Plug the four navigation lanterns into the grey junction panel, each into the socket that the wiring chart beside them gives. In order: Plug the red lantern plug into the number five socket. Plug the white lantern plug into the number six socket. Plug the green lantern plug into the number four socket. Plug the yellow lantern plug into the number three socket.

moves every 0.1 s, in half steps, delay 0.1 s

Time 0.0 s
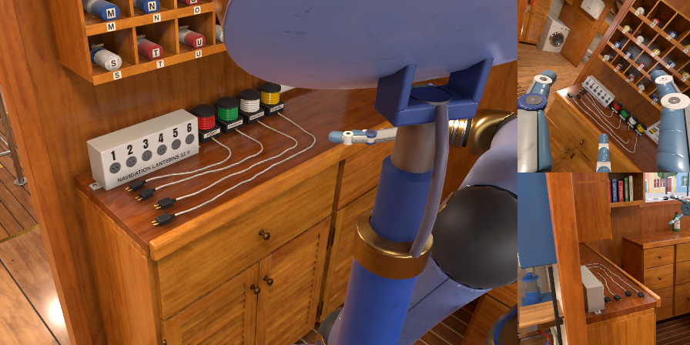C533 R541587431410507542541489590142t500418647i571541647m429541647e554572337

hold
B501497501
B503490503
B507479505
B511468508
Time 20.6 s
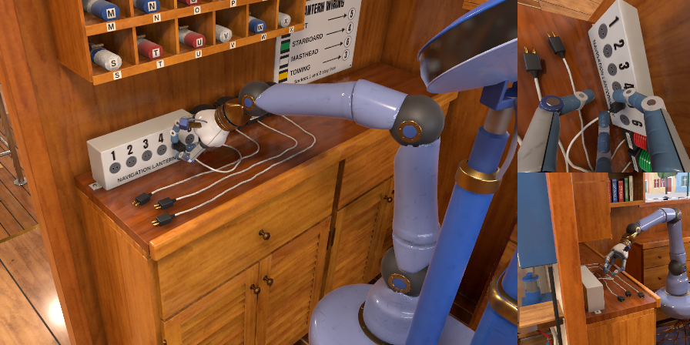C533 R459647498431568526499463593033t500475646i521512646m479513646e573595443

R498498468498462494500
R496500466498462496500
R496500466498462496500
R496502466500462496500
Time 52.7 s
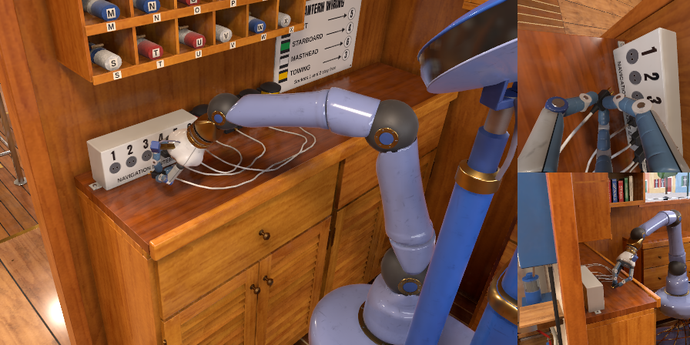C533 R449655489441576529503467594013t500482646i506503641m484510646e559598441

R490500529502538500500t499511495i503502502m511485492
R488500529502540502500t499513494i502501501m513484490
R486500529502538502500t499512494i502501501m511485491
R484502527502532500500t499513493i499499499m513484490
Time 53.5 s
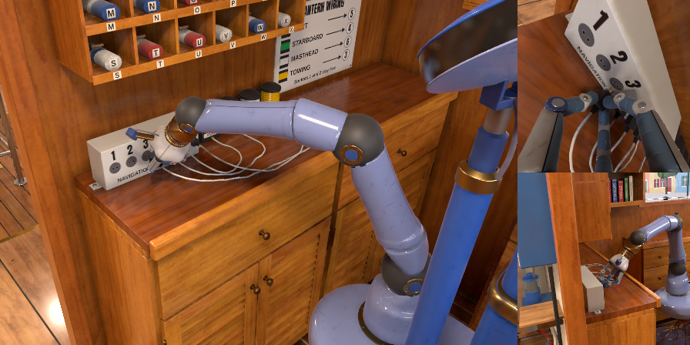C533 R444655500458575552542465584014t500482646i507504642m484510646e546604438

Rt499508496i504502502m508490494
Rt499507497i505502502m506492496
R498498502500496500500i501500500m508492496
R494496506500492502500
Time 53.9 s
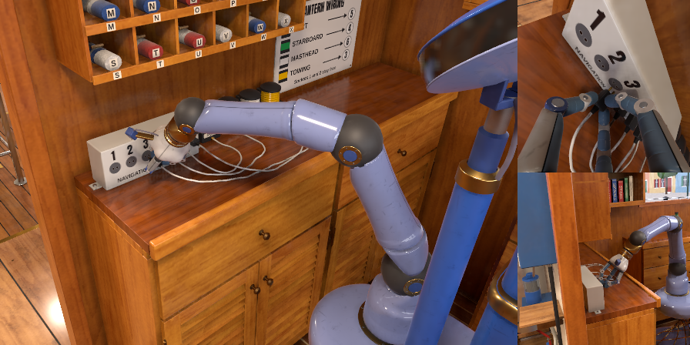C533 R444655500458574552543466584017t500482646i511506643m484510646e546604438

R491496507500492502500
R491498507
R491498507
R493500508
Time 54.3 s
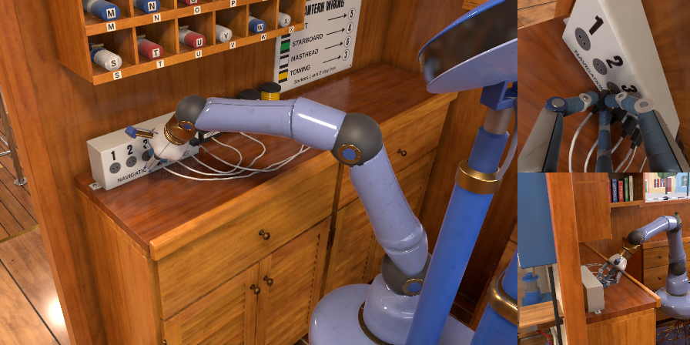C533 R442655501455574550539466586016t500482646i509505643m484511646e545604440

R493500508
R493500510t500508496i498499499m509490494
R493500508t500510495i496498498m511489493
Rt500511495i495497497m512488492
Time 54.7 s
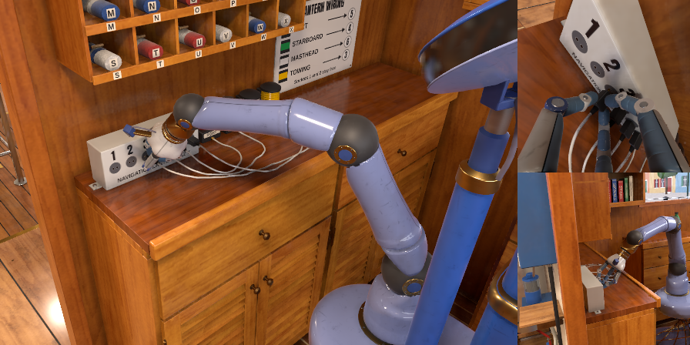C533 R441654502455574550539466586015t500481646i508505642m484510646e544605440

R498500504t500513495i494497497m513487492
Rt499514493i495497497m515486490
Rt499515493i495497497m515485490
R498502504504500504500t499521488i488493491m523481482
R500502502509500511500t499525486i484491488m527479479
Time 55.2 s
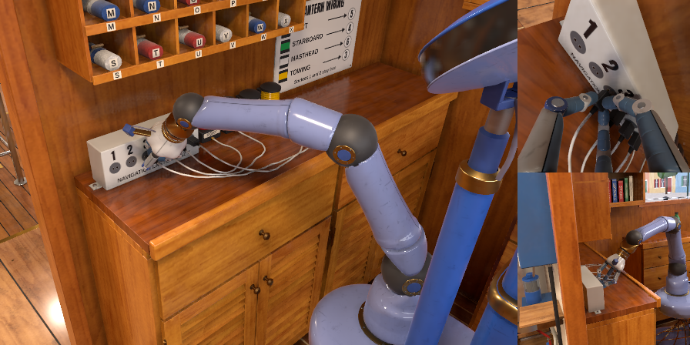C533 R441654502455574550539466586013t500482646i505503640m484509646e544605440

R500502502515500515500t499525485i485491488m528479478
R502502500519500517500t499525485i487492491
R500502502515500513500t499525485i489493492
R498502504
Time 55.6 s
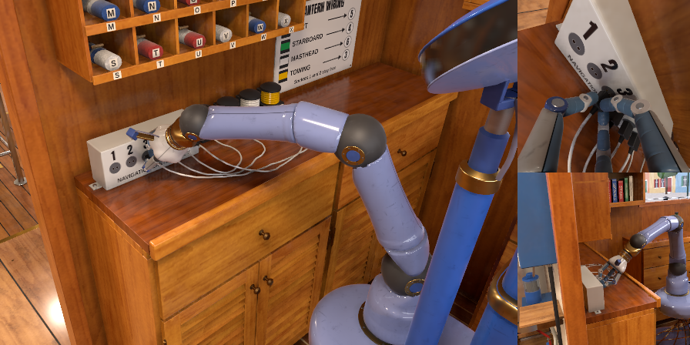C533 R441654502448563557543461582010t500482645i502501638m484509645e548603436

R495500508502500502500t499523487i493495495m525480480
R493500510t499525485i490494493m528478477
R491502511t499525485i491494494
R491502511t499525485
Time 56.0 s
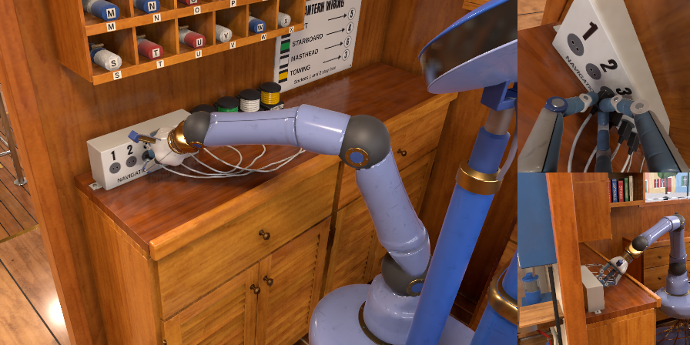C533 R441654503447562558543461581009t500482645i502501638m484509645e548603436

R489502511t499526485
R489502513t499526485i493495496
R489502513
Rt499526484
